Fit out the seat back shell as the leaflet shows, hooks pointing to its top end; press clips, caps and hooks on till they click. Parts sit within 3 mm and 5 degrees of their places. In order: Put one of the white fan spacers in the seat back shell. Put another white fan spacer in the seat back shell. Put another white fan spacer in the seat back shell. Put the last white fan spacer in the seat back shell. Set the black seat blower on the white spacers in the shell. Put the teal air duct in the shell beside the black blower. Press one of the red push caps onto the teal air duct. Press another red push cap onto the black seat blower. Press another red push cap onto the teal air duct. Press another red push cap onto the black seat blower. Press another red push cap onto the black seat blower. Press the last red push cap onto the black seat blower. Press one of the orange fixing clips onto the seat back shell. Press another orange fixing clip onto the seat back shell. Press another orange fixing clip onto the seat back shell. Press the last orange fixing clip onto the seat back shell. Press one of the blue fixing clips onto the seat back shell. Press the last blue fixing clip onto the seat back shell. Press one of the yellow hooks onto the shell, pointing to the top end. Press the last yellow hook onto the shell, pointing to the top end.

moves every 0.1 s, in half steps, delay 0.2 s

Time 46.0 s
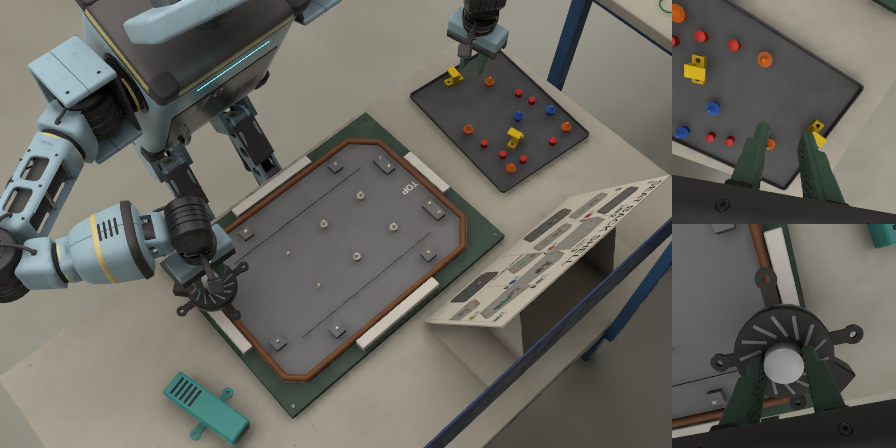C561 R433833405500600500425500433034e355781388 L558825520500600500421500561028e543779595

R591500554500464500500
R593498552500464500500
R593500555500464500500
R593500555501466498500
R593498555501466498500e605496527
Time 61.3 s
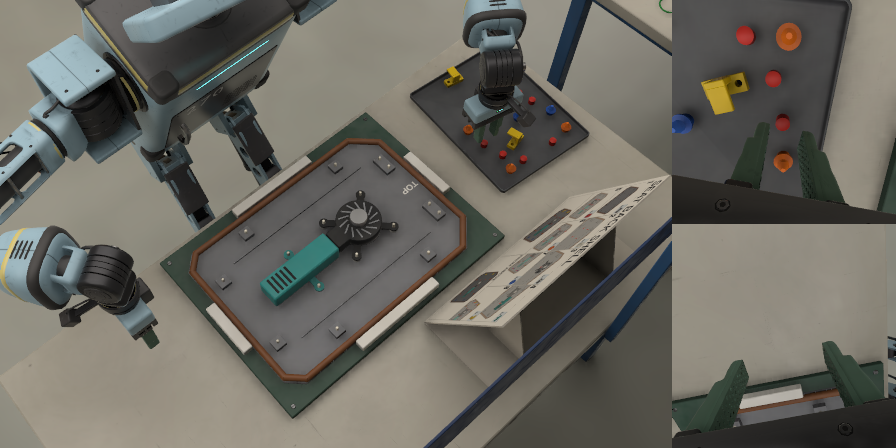C561 R403825378500600500434500575070e329782401 L566851495499600500412499453028e553780570

L500526500500500500472
L500514500
L500506500
hold
L500504500
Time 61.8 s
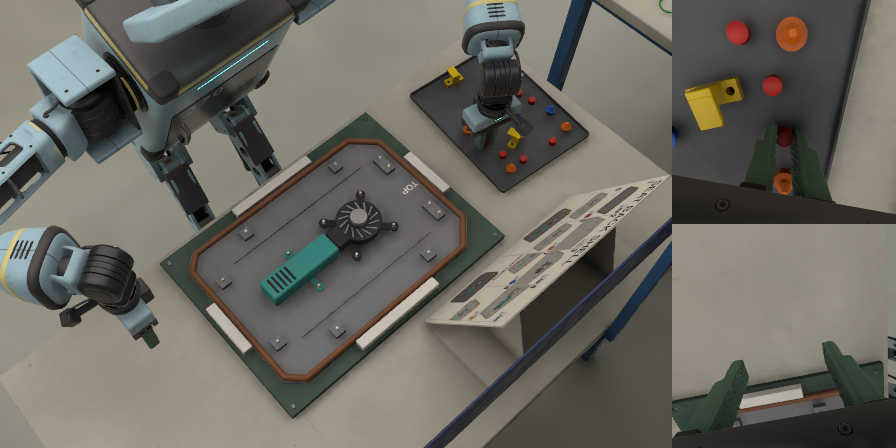C561 R403825379500600500434500575070e329782401 L566857495499600500412499453015e553783569

hold
R500500500
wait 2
L500480500
L498454499
L487430491
L469422482e500468493
L446432466500498500500
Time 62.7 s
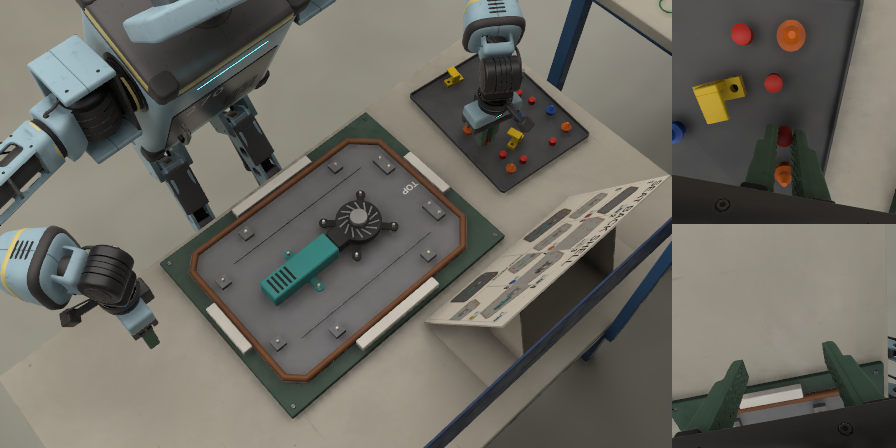C561 R403825378500600500434500575070e329782401 L566853495499600500412499453014e553781569

L426454453
L414476442502498501500
L409490439e505484431
L406498439499498502500e502484429
L406498439e498486424
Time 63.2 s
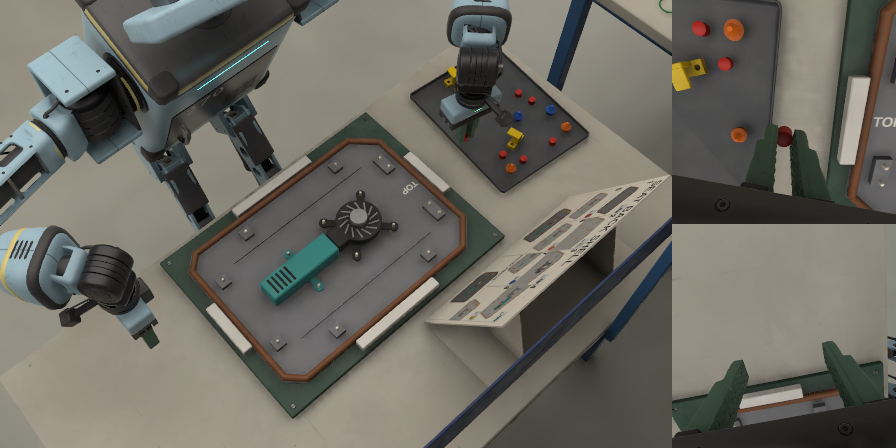C561 R403825379500600500434500575070e329782401 L551838485499600500412500452014e554775562

L406500439499498502500
L406502439500496500500
L406502439
L406500439e477490408
L406500439499498502500e470492405
